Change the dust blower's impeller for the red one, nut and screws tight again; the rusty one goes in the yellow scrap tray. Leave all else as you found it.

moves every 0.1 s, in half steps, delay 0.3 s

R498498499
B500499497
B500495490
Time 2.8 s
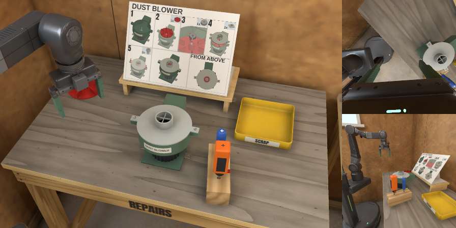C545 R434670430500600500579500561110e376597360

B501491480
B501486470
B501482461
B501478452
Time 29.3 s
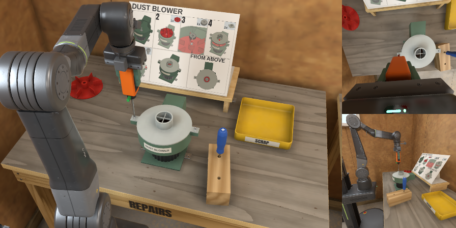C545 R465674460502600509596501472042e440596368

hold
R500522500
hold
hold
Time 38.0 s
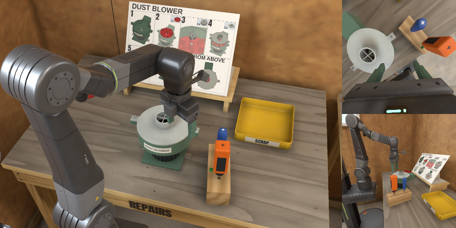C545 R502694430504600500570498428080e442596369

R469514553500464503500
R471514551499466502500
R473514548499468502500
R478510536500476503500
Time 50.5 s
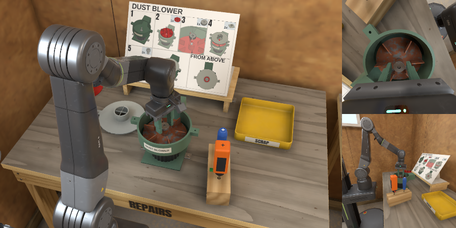C545 R489717452500600500428500431040e450600393

hold
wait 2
R498500499500456500500
R498500499500410500500
R498500499500394500500
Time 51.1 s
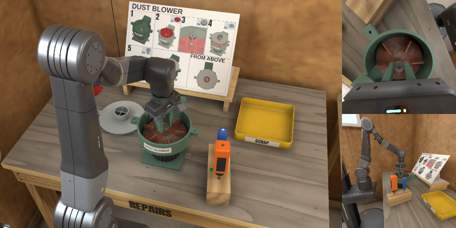C545 R489717453500600500428500430028e450600393

R498500499500394500500
R498500499500394500500
R498500499500394500500
R500500497500394500500
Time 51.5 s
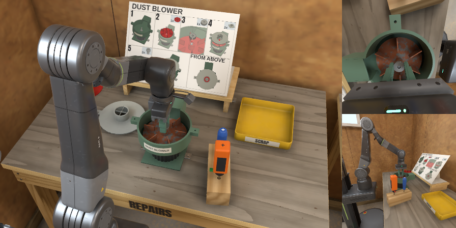C545 R489717453500600500484500401027e450600393

R500500497500394500500
R500500497500394500500
R500500497500394500500
R500500497500392500500
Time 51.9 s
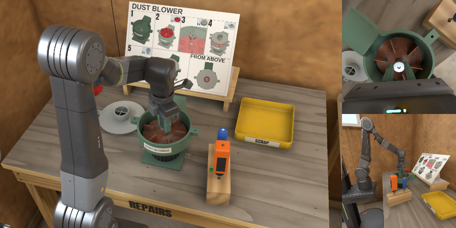C545 R489717453500600500561500421027e450600393

R500500497500392500500
R500500497500394500500
R500500497500394500500
R500500497500394500500
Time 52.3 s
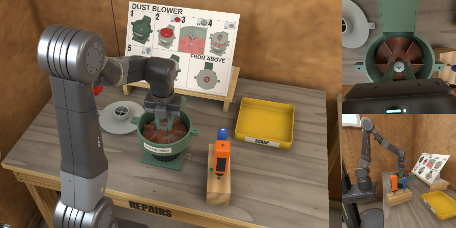C545 R489717453500600500600500490027e450600393

R500500497500394500500
R500500497500394500500
R500500497500394500500
R500500497500394500500
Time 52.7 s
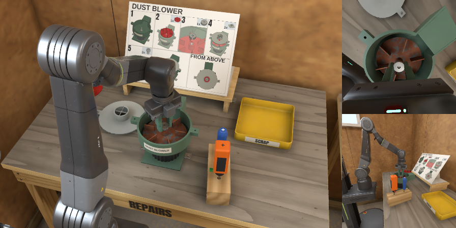C545 R489717453500600500576500565027e450600393

R501500498500394500500
R501500498500392500500
R501500498500392500500
R501500498500394500500
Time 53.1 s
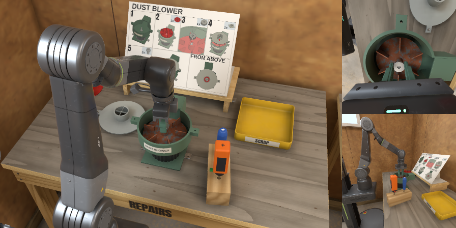C545 R489717453500600500504500600027e450600393

R501500498500404500511
R501502498500446500500
R501502498500500500500
R501502498500554500500
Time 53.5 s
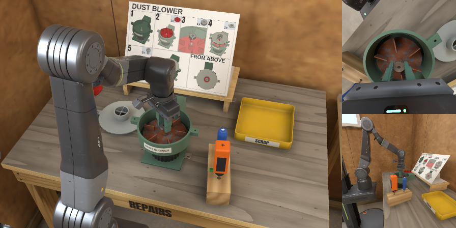C545 R489717453500600500431500572027e450600393

R500500500500592500500
R498498499500606500500
R498498499500608500500
R498498499500610500500
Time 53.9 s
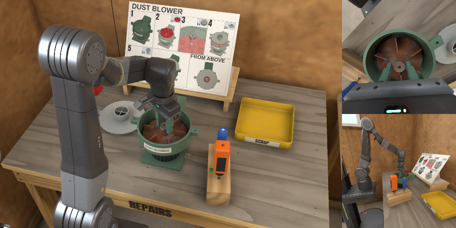C545 R489718452500600500441500581038e450600393

R500498500500610500500
R500500500498608499500
R498500499498608499500
R498500499500608500500
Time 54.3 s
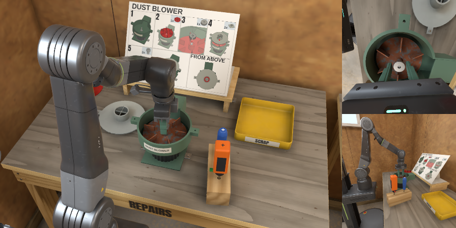C545 R489717452499600500520500598038e450600393

R498498499500608500500
R498498499500610500500
R500500500501610498500
R501500498500608500500
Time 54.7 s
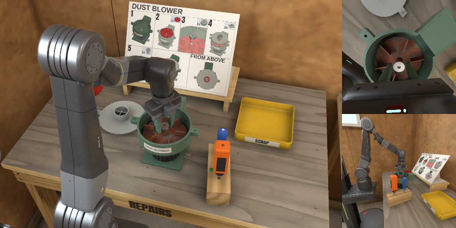C545 R489717452500600500586500551038e450600393

R500500497500608500500
R498500499500610500500
R498498499500610500500
R498498499500608500500
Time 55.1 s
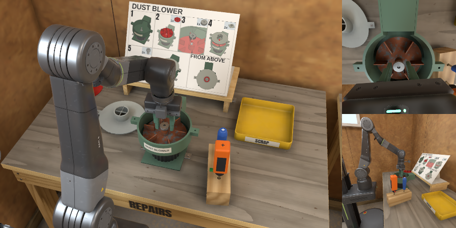C545 R489717452500600500596500471038e450600393

R498498499500608500500
R500500500500608500500
R500500500501610498500
R498500499501610498500
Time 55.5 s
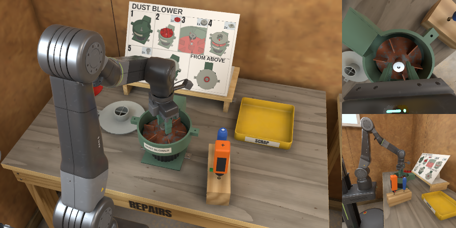C545 R489717452500600500542500409038e450600393

R498498499502608501500
R498498499502608501500
R501500498500608500500
R500500497500608500500
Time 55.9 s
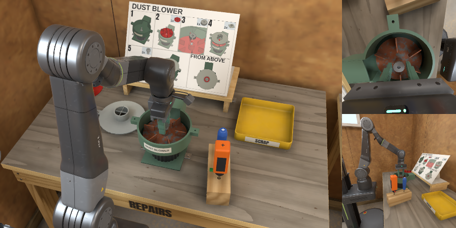C545 R489717453500600500461500408038e450600393

R498498499500602500500
R498498499500564500500
hold
hold
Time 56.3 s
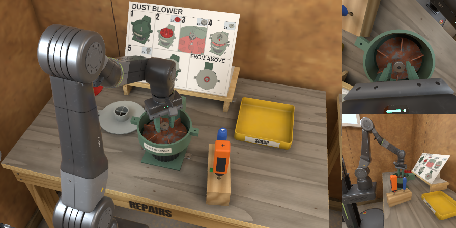C545 R489717452500600500406500466038e450600393

R500500500500500500462
hold
hold
hold
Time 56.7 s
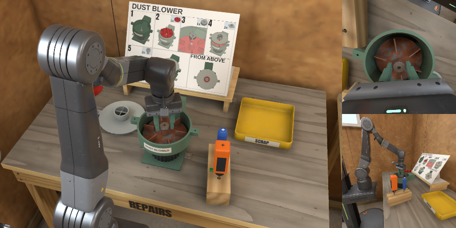C545 R489717452500600500401500484038e450600393

hold
hold
R500498497501456498500
R500498497501412498500
R500498497500398500500
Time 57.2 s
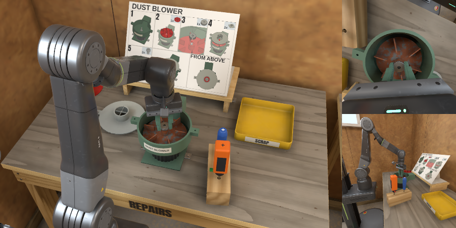C545 R489717453500600500401500484027e450600393

R498498499500398500500
R498498499501398498500
R498498499500398500500
R500500497500398500500
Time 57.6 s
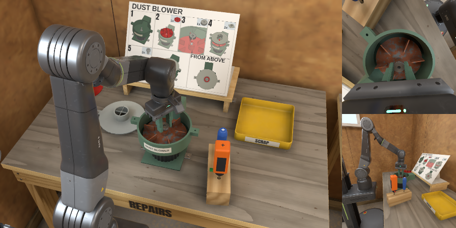C545 R489717453500600500429500430027e450600393

R500500497500398500500
R500500497500396500500
R500500497500396500500
R500500497500398500500
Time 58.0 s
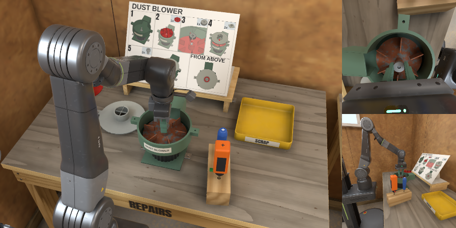C545 R489717453500600500499500400027e450600393

R500500497500398500500
R500500497500398500500
R500500497500398500500
R500500497500398500500
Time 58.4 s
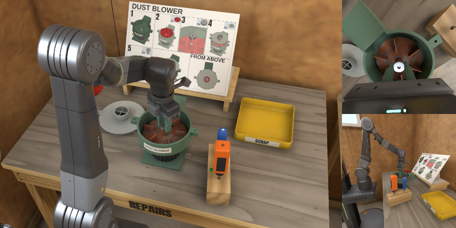C545 R489717453500600500570500429027e450600393

R500500497500398500500
R500500497500396500500
R500500497500396500500
R500500497500398500500
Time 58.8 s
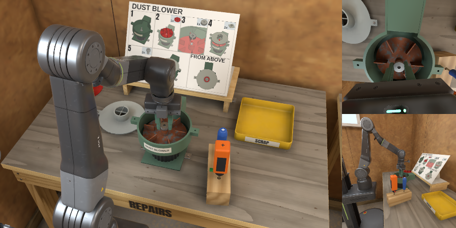C545 R489717453500600500600500499027e450600393

R500500497500398500500
R500500497500398500500
R500500497500398500500
R500500497500398500500
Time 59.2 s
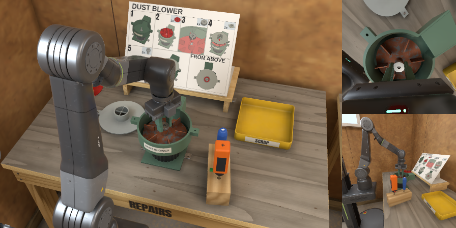C545 R489717453500600500571500570027e450600393

R500500497500398500500
R500500497500398500500
R500500497500396500500
R501500498500396500500
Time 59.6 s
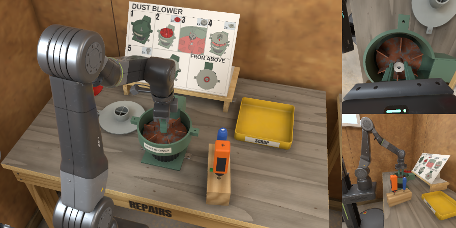C545 R489717453500600500501500600027e450600393

R501500498500406500511
R501500498500450500500
R501500498500502500500
R501500498500554500500
